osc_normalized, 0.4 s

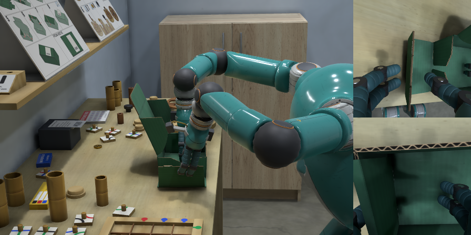R 488 -97 20, 1 -2 -100, -4 100 -2, 76, tips 0 -46 146, 12 49 146, -12 47 146. L 471 169 81, 30 -33 -89, 4 -93 36, 35, tips 0 27 146, 12 -25 147, -12 -25 147. Base. Camera 367 1558 635, 8 -95 -29, -100 -8 -3

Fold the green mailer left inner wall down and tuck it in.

[0.000, 0.000, 0.000, 0.000, 0.000, 0.000, 0.02, 0.000, 0.000, 0.000, 0.000, 0.000, 0.000, 0.000, 0.000, 0.000, 0.006, -0.013, -0.082, -0.019, 0.006, 0.000, 0.61, 0.000, -0.025, 0.001, 0.000, 0.013, 0.000, 0.000, 0.001, 0.005, 0.000, 0.000, 0.000]
